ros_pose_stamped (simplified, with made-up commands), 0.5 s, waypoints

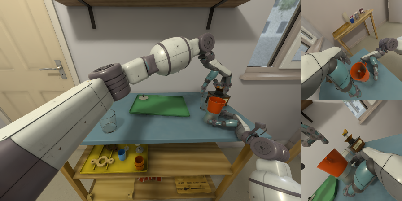R 835 -222 921, 49 85 -20, 87 -50 1, 95, tips 21 0 153, 34 115 155, 9 116 154. L 850 -184 1082, 1 1 -100, -20 98 0, 69, tips 22 5 153, 21 -115 154, 8 -55 93. Camera 254 23 1302, 85 22 -47, 25 -97 0
right_pose: {position: {x: 0.8345, y: -0.2223, z: 0.9209}, orientation: {x: -0.668, y: -0.391, z: -0.549, w: 0.315}}
right_gripper: {position: 0.0946}
right_thumb: {thumb_x: 0.0213, thumb_y: 0.0003, thumb_z: 0.1534}
right_index: {index_x: 0.0340, index_y: 0.1148, index_z: 0.1548}
right_middle: {middle_x: 0.0087, middle_y: 0.1157, middle_z: 0.1542}
left_pose: {position: {x: 0.8498, y: -0.1845, z: 1.0817}, orientation: {x: -0.099, y: 0.995, z: 0.003, w: 0.008}}
left_gripper: {position: 0.0692}
left_thumb: {thumb_x: 0.0216, thumb_y: 0.0046, thumb_z: 0.1533}
left_index: {index_x: 0.0215, index_y: -0.1153, index_z: 0.1545}
left_middle: {middle_x: 0.0080, middle_y: -0.0547, middle_z: 0.0927}

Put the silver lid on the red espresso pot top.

right_pose: {position: {x: 0.8232, y: -0.2407, z: 0.9264}, orientation: {x: -0.669, y: -0.391, z: -0.548, w: 0.315}}
right_gripper: {position: 0.0950}
right_thumb: {thumb_x: 0.0217, thumb_y: 0.0000, thumb_z: 0.1535}
right_index: {index_x: 0.0340, index_y: 0.1150, index_z: 0.1548}
right_middle: {middle_x: 0.0086, middle_y: 0.1159, middle_z: 0.1542}
left_pose: {position: {x: 0.8926, y: -0.0668, z: 1.0584}, orientation: {x: -0.176, y: 0.982, z: 0.026, w: 0.056}}
left_gripper: {position: 0.0406}
left_thumb: {thumb_x: 0.0221, thumb_y: -0.0157, thumb_z: 0.1472}
left_index: {index_x: 0.0235, index_y: -0.0950, index_z: 0.1394}
left_middle: {middle_x: 0.0080, middle_y: -0.0546, middle_z: 0.0930}
